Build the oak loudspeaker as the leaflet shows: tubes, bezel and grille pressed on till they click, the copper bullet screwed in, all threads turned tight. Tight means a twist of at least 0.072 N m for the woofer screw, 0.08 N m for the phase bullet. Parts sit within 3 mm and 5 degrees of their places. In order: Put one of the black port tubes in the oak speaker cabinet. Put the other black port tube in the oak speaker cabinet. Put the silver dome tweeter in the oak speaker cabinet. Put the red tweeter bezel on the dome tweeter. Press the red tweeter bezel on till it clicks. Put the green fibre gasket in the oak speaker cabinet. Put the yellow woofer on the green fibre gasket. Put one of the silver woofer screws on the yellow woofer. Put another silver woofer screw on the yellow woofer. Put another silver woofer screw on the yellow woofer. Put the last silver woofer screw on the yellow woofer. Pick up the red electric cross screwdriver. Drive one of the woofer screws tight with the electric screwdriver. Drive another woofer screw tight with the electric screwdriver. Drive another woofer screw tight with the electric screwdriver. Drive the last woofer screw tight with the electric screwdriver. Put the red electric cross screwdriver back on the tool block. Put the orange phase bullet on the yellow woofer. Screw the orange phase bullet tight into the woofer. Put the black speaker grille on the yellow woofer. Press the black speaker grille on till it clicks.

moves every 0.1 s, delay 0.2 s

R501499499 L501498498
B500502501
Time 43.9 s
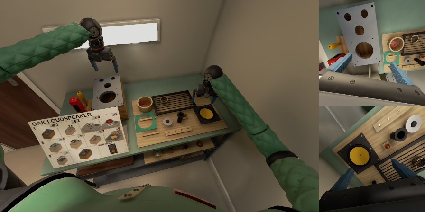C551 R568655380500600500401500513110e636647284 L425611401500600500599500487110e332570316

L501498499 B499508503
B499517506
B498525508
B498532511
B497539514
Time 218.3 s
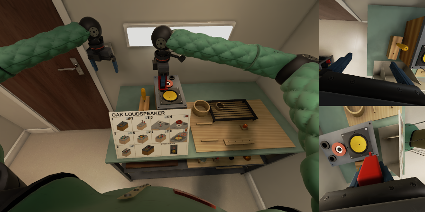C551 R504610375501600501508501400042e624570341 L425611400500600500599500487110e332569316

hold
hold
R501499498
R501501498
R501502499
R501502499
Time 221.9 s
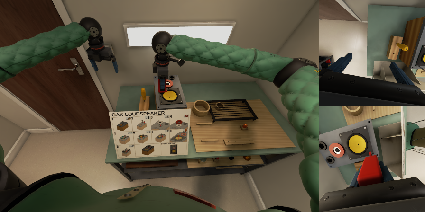C551 R504615376501600500507500400042e624572341 L425611401500600500599500487110e332570316

hold
hold
hold
R501503498
hold
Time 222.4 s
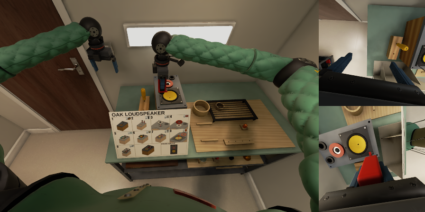C551 R504615376501600500507500400042e624572341 L425611401500600500599500487110e332570316

hold
hold
hold
R501503499500501500500
hold
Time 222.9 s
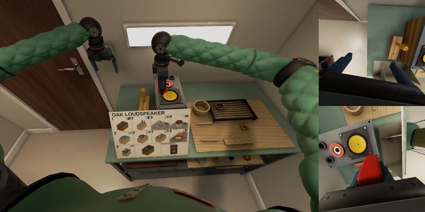C551 R504615375501600501507501400042e624572341 L425611401500600500599500487110e332570316

R501498499500500500500
hold
hold
hold
hold
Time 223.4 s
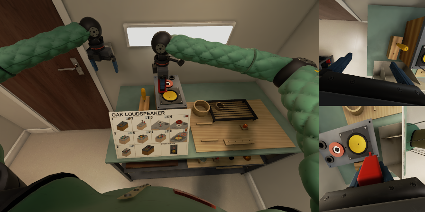C551 R504615375501600500509500400042e624572341 L425611400500600500599500487110e332569316

R501488498501500500500
R498479499
R484478502500500500500
R469493504
R460510506500503500500
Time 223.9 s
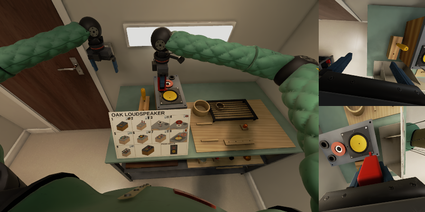C551 R501610376501600501508501400042e621570343 L425611400500600500599500487110e331569315

R459520508500505500500
R461527507500506500500
R463528507501506500500e460515511
R469527505501504500500e465514508
R475526503501502500500e471516505
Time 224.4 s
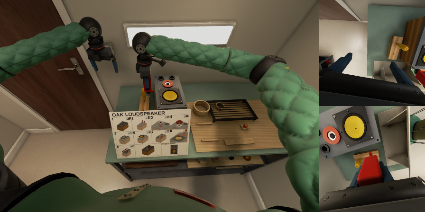C551 R481620380502600500500500400042e602575349 L425611400500600500599500487110e333569315

R486522501e481515502
R494517500500501501500e490513500
R498511499e493509500
R500506499500500500500
R501502499
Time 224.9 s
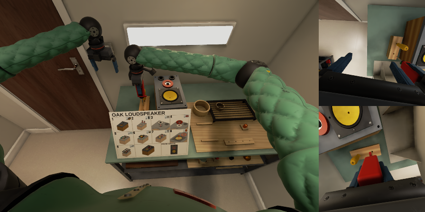C551 R473632381501600500498500400042e595581351 L426611400500600500599500487110e333569316

hold
R501498498
hold
hold
hold
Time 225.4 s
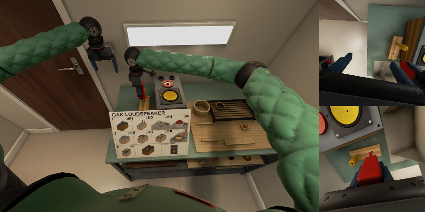C551 R473633381502600500498500400042e595581351 L425611400500600500599500487110e332569315

hold
R502498499
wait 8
R500506499
R500515499500499500500
R500518499
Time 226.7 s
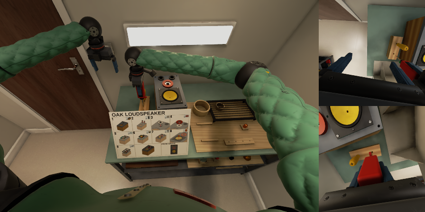C551 R473633382502600500498501400042e595582350 L425611400500600500599500487110e332569315

R501514499
R501511499
R501506499
R501502498
hold
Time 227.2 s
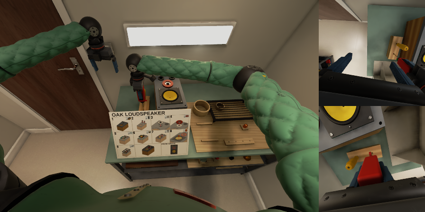C551 R473642382502600500499500400042e594586349 L425611400500600500599500487110e332569315

hold
hold
R501506499
R501516499
R501523499
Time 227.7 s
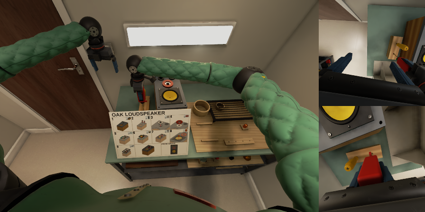C551 R473644382502600500499500400042e594587349 L425611400500600500599500487110e332569316

R501523499
R501519499
R501513498
R501509498
R501505499e494503500
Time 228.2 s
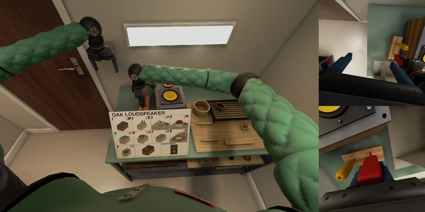C551 R473656382502600500499500400042e594593347 L425611400500600500599500487110e332569315

R501501499e494500501
Re495500501
hold
R501498499
R501499499500500500520
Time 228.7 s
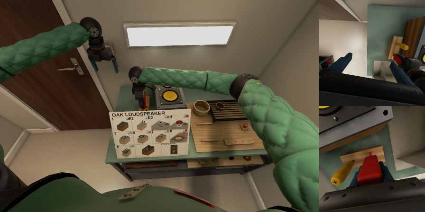C551 R473658382502600500499500400042e594594347 L425611400500600500599500487110e332569316

hold
hold
hold
hold
hold
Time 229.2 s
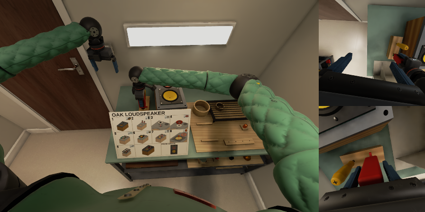C551 R473658382502600500499500400062e594594347 L425611400500600500599500487110e332569316

R501486499
R501472499
R501457499
R504451498e500477507
R522461499500498500500e516481501
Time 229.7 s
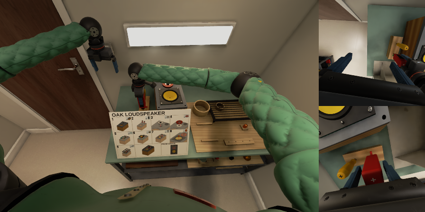C551 R473648382502600500499500400062e594590348 L425611400500600500599500487110e332569315

R541479500499495500500e533489493
R556495501499492500500e544495487
R559503501500490500500
R558507501500490500500
R558507501500490500478
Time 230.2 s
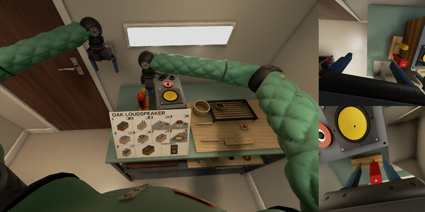C551 R496639383501600501511500401062e613583344 L425610400500600500599500487110e332569316

R557508500499489500500
R557508500499489500500e541496477
R558508501500490500500
R558507500500490500500
R560509498500489500500
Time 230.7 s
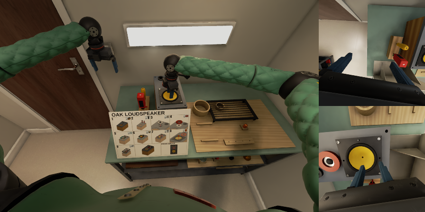C551 R522643384501600500528500404040e637581331 L425611400500600500599500487110e332569315

R557508496500489500500
R557509493500489500500
R556509492500490500500e533495469
R556510491500490500500e531493469
R557510490500489500500
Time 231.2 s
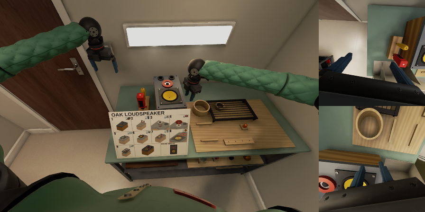C551 R552649382501600500546500411040e658579314 L425611400500600500599500487110e331569315

R557512488500489500500
R556512488500490500500
R557512488500490500500
R557512486500489500500
R556512484500489500500e521494465
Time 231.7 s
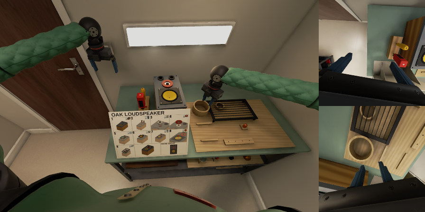C551 R581655377500600500562500422040e674577294 L424611401500600500599500487110e331569316

R555511483500489500500e519492466
R554510483500490500500
R555512481500490500500
R553512481500490500500
R553511481500489500500
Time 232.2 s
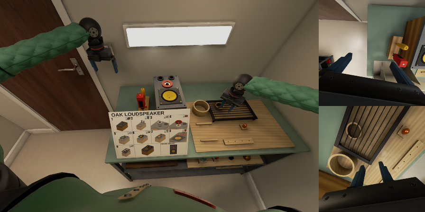C551 R610662369500600500577500436040e686573272 L424611401500600500599500487110e331570316

R553511480500489500500
R553512481500490500500e509492473
R550514481500491499500
R544514484500493499500
R529517489500496500500
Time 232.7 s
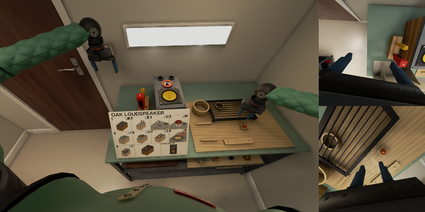C551 R637669359500600500587500451040e692569254 L424611401500600500599500487110e331570316

R514518494
R504516497
R501509499
R499503499
hold
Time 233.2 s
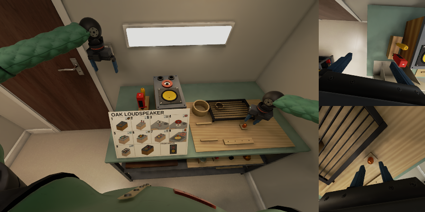C551 R646678357500600500589500454040e692570250 L424611401500600500599500487110e331570316

hold
hold
hold
R499499500
R498499500
R497499500
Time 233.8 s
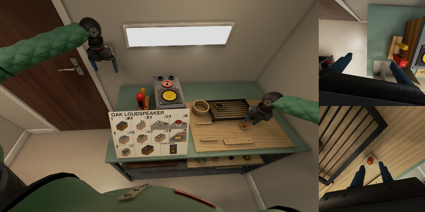C551 R646678357500600500589500454040e692571250 L424611401500600500599500487110e331570316

hold
hold
hold
R497508500
R495517500
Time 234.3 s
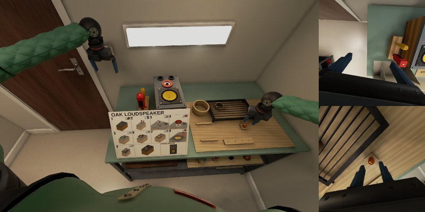C551 R645678357500600500589500454040e692571251 L424611401500600500599500487110e331570316

R496520500
R499517500
R499512499
R499507498
R500502499
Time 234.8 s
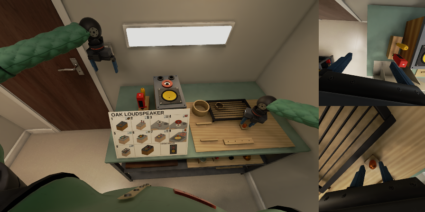C551 R644687357500600500589500454040e691574254 L424611401500600500599500487110e331570316

hold
hold
R499499499500500500460
hold
hold
R500498499
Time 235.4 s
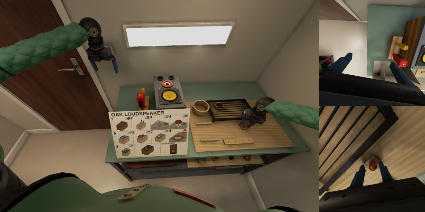C551 R644688357500600500589500454037e691575254 L424611401500600500599500487110e331570316

hold
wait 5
R500498498
hold
R500498498
hold
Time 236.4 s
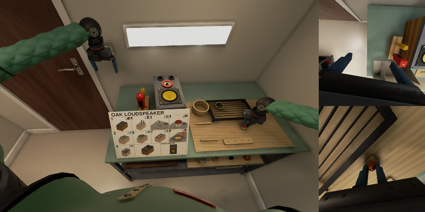C551 R644688357500600500589500454022e691575254 L424611401500600500599500487110e331570316

hold
R498487499
R494475500500499500500
R480470504500496500500e498494512
R465471509500492500500
R454474513500487499500
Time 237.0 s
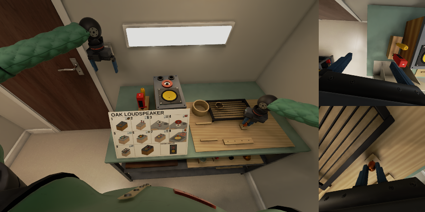C551 R641681358500600500590501456022e691572253 L424611401500600500599500487110e330570316

R451478514500485500500
R448479514500483500500
R449479513500483500500e487503538
R451480513500484500500e485502540
R450480513500483500500e483502542
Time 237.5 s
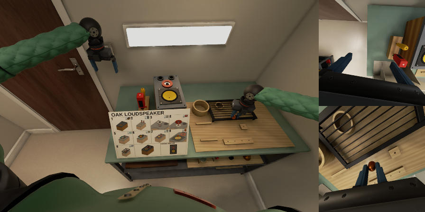C551 R616670365500600500598500482022e687573267 L424611401500600500599500487110e331570316

R450481512500483500500
R451480513500484501500
R449480514500483501500
R450480514500483500500
R450480513500483500500e473499545
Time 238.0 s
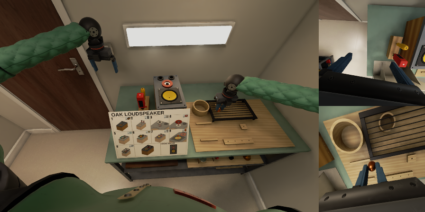C551 R587659373500600500599500516022e679574286 L424611401500600500599500487110e331570316

R451480513500484500500
R450479513500483501500
R451480513500483501500
R451482513500484500500
R450483513500484500500e464495542
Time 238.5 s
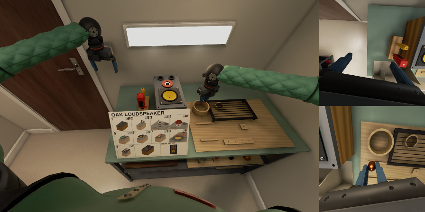C551 R564650379500600500591500542022e666573307 L424611401500600500599500487110e331570316

R449484514500483500500e462495541
R450486514501483500500
R449490514501483501500
R450494513500484501500
R452498512500485500500
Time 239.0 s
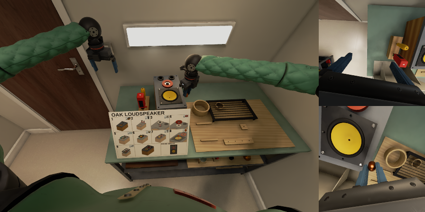C551 R537643387500600500574500568022e647571326 L425611400500600500599500487110e331569315

R456501511501487500500e457504529
R469506508501492500500e468505520
R482509504e478508512
R493509501e487510506
R499507499500500501500e493507503
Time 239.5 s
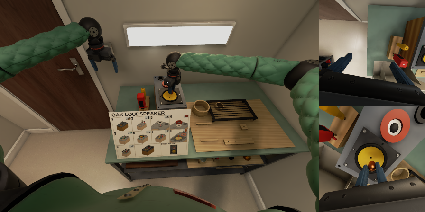C551 R518645392500600500560500580022e631572337 L425611400500600500599500487110e332569315

R501503498e495505502
hold
hold
hold
hold
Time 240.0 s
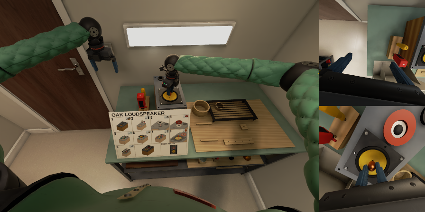C551 R517648392500600500560501580022e630574337 L425611400500600500599500487110e332569315

hold
R502498499
R503498499
hold
hold
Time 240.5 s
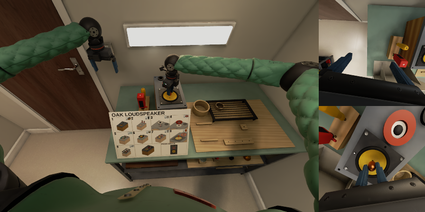C551 R518648392500600500560501580022e630574337 L425611400500600500599500487110e332569315

hold
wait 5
R501500498
R501502498
R501503499
R501503499
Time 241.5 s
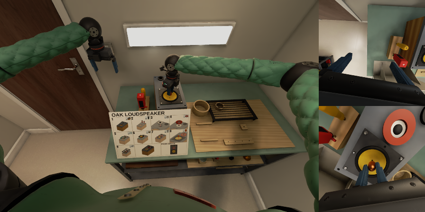C551 R518648392500600500560501580022e631574337 L425611400500600500599500487110e332569315

R501504499
R501504499
R501504498
R501504498
R501504499
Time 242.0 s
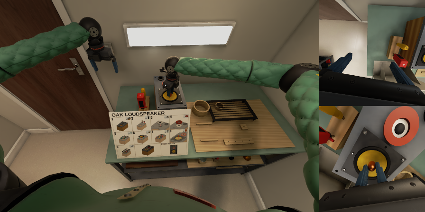C551 R518651392500600500560501580022e630575337 L425611400500600500599500487110e332569315

R501503499
R501503499
R501504499
R501504499
R501503498
